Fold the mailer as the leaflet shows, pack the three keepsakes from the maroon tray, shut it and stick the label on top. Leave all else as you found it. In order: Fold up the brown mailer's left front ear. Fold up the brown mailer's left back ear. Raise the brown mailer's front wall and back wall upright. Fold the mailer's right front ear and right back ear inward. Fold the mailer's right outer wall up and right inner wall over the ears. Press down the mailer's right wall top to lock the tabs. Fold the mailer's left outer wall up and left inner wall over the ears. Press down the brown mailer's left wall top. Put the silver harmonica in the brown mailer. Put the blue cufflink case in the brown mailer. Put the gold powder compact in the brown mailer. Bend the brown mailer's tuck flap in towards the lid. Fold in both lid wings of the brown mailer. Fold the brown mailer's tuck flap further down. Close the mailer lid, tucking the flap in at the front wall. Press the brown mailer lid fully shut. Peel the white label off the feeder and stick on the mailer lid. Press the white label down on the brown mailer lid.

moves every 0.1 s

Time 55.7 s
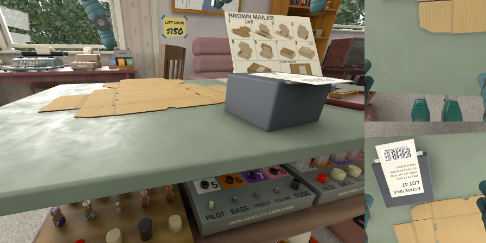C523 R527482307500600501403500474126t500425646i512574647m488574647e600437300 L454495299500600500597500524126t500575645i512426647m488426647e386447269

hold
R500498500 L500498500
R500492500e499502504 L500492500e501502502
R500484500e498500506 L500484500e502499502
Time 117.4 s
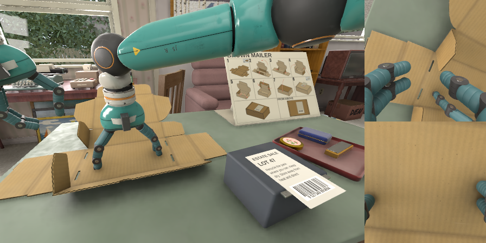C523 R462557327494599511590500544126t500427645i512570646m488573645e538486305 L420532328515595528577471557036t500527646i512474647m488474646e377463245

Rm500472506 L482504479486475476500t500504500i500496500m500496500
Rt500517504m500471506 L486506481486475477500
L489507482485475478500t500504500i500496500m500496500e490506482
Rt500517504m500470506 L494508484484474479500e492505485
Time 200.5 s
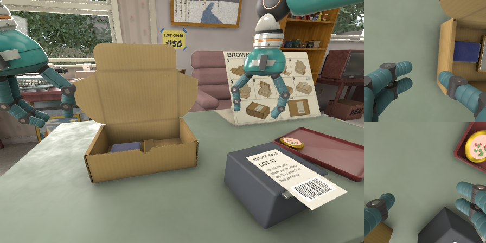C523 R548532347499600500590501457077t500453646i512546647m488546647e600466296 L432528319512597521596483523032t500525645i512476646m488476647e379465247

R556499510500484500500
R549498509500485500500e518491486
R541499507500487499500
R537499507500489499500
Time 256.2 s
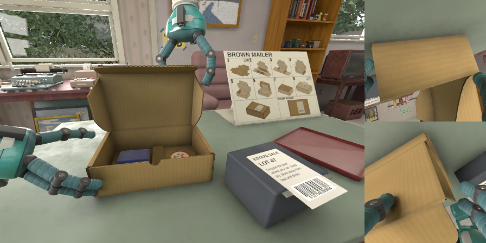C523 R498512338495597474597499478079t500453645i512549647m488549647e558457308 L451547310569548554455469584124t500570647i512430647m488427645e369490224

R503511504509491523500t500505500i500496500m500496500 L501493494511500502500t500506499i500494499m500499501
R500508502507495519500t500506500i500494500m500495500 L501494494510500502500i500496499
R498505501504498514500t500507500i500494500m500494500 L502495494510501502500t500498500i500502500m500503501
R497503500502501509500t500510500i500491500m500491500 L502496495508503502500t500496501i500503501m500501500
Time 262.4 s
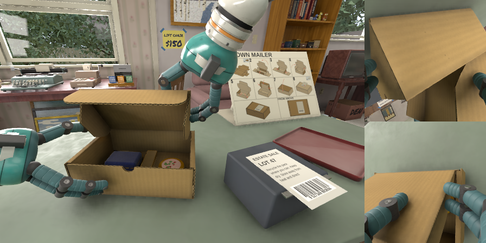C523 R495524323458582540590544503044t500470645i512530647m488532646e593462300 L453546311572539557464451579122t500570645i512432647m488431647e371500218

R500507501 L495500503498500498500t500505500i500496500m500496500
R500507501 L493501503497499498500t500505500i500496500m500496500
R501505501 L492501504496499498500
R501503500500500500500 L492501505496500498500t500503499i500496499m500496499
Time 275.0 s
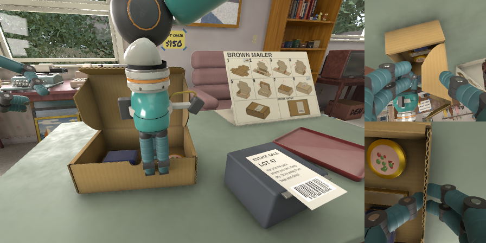C523 R484547306498600509523509403000t500493645i512508646m488506645e550453307 L422518321571569513506476597035t500526645i512475647m488475647e374478239

R503500505500494500500 L500498502
R501500502
hold
hold
Rt500515492i500487494m500489495
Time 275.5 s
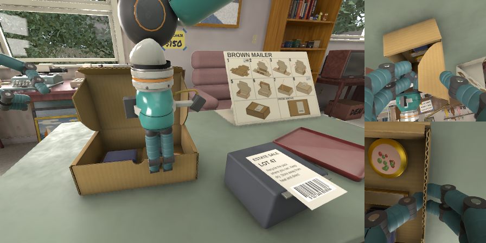C523 R485546307498600508528509404000t500492645i512509646m488506646e552453308 L422517322571569513507475597035t500527646i512475647m488474647e374478240

Rt500501500i500499500m500499500
Rt500499500i500501500m500501500
Rt500498500i500502500m500502500
Rt500497499i500503499m500503499
Rt500492500i500508500m500509500
Rt500491500i500508500m500509500
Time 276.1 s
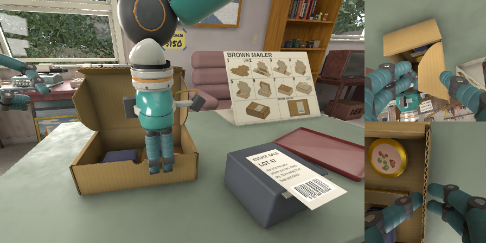C523 R485547307498600509528509404007t500487645i512513646m488510646e552453308 L422517322571569513507475597035t500527646i512475647m488474647e374478240

Rm500507501
Rt500497500i500502500
hold
Rm500501500
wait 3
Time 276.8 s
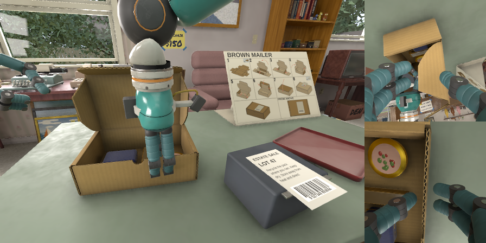C523 R485547307498600509528509404020t500481645i512518646m488518646e552453307 L422517322571569513507475597035t500527646i512475647m488474647e374478240

R501495501500501501500t500497500i500503500m500504500
R503485501499504501500e506488498
R507477501499506503500t500497500i500504500m500504500
R514474503499505506500t500498500
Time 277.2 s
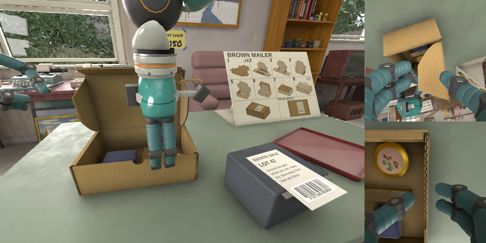C523 R486542307497600508524508403025t500478645i512520646m488521646e555449307 L422517322571569513507475597035t500527646i512475647m488474647e375478239

R523474505497504509500t500498500i500502500 L501501500
R531473507496503513500m500501500
R537475511496501516500t500498500i500501500m500501500
R540479514496498518500t500499500i500501500m500501500
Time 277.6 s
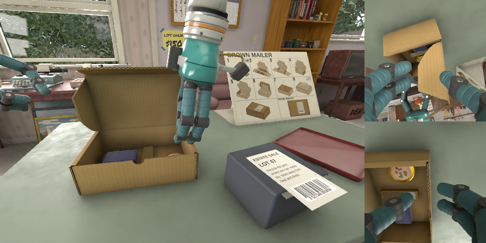C523 R498529311477597504518508402029t500476645i512523647m488523646e581446302 L422518322571569513507475597035t500527646i512475647m488474647e375478240

R538483520497495519500t500499500i500502500m500502500
R533485527498492519500t500499500
R525486534499488518500t500498500 L500500504500502500500
R517488541500485518500t500499500i500501500m500501500 L501500511500505500500
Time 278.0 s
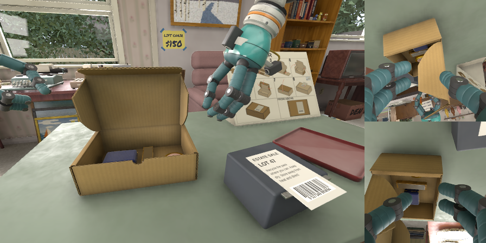C523 R512521322451587496527510404033t500475645i512524647m488524646e604451291 L422518322571569512508475596035t500527646i512475647m488474647e375478241

R512490545501484517500 L503500515500508500500
R509492543502484515500 L503500516500508500500
R506493538502485513500 L503500512500506500500
R505494532502488511500 L501500506
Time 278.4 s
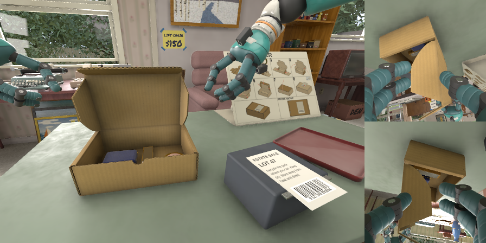C523 R516517340434574483545520413034t500474645i512525647m488525647e602460294 L424517328572569504518475595035t500527646i512475647m488474647e383478251

R503496521502492508500 L500500501
R501498509501496504500
hold
hold
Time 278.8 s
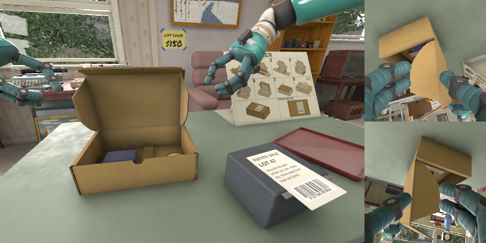C523 R517515346430569479550525417034t500474645i512525647m488525647e599464297 L424518329572569504519475595035t500527646i512475647m488474647e384478251

hold
hold
R493502500502497499500t500495500i500504500m500504500e493496504 L507502502501503501500t500504500i500496500m500496500
R486503499504494498500 L514503503503506503500
R479505498505491497500t500494500i500506500m500506500 L520505504504509504500t500506500i500494500m500494500
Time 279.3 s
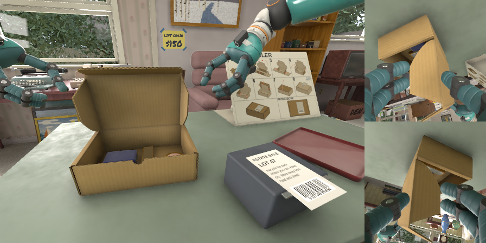C523 R514516346432570478554527420040t500471645i512527647m488527647e596463298 L427518329571570502524473593041t500529646i512472647m488472647e385478253

R476506497506490497500t500496500 L523506505504511505500
R475506497506490497500i500503500m500503500 L525506505504510505500
R476506496504491498500t500501500i500501500m500501500 L525505505504509504500t500499500i500500499m500501500
R476505494501494501500t500501500i500499500m500499500 L524505503501506500500i500501500m500501500
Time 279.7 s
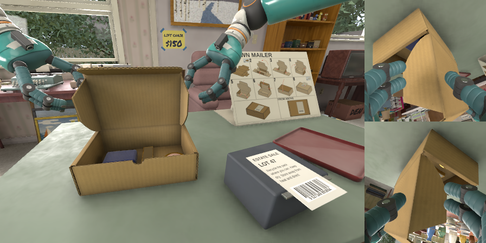C523 R503519344439575474566530431047t500467645i512531647m488531647e587464303 L437521331566575496539470587048t500533646i512469647m488468647e391478259

R477505493497498504500t500504500i500496500m500496500 L523505501498501495500t500496500i500504500m500504500
R480505493492505507500t500507499i500494499m500495499 L521505499495494490500t500493499i500505500m500506499
R484505493488512509500t500503500i500497500m500497500 L518506499492489487500t500497500i500503500m500503500
R487504494487514510500t500504499i500497499m500496499 L515505500492487486500t500495499i500503499m500504499
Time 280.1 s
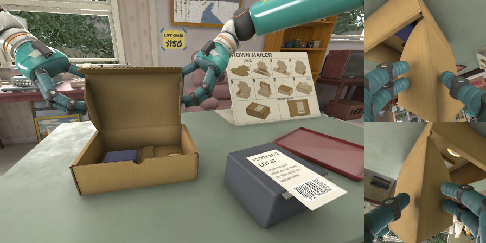C523 R494521341431566470559528424038t500473645i512527646m488528646e585470304 L447523331575566496530472591038t500527645i512473646m488473646e393484259

R491504497489513509500 L511504500493487488500i500503499
R492503499491512508500t500504499i500496499m500496499 L507503501494488490500t500495499i500504499m500505499
R493503500493511507500i500497500m500496500 L506502502495489491500
R495502500494510506500t500503500i500497500 L505502502496490492500i500503500
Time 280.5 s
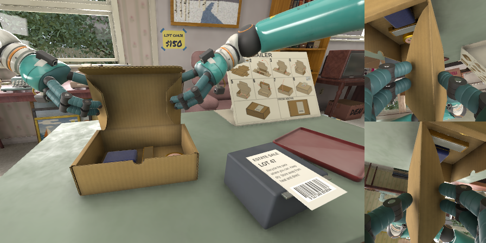C523 R490522340418552476541522411031t500476644i512524646m488525646e589475302 L451524332585552505508478597031t500523644i512476645m488475646e391490255

R496502501495509504500i500498500m500497500 L504502502497491494500t500497500m500503500
R496501502496508503500t500502500i500498500m500497500 L503502503497492495500i500502500m500503500
R497501502496508503500t500503500i500498500m500497500 L503501503497492496500t500497500i500502500m500503500
R497501501497507503500i500498500m500497500 L503501503498493497500t500496499i500503500m500504500
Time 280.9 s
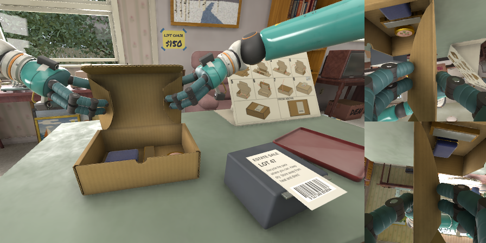C523 R488523341413546483527517405027t500479644i512522646m488523646e592478300 L452524333588546514494483598026t500521644i512479645m488477646e388493251

R497501502497506502500t500503500i500497500m500496500 L502501503498494497500t500495499i500504500m500505500
R498501502497504501500t500504499i500496499m500495499 L501501503498496498500t500495498i500504499m500506499
R498500502498503501500t500505499i500496499m500495499 L500500503499497499500t500495499i500505499m500506499
R498500503499503500500t500506498i500495499m500494499 L501500503499497499500t500494498i500505499m500507498
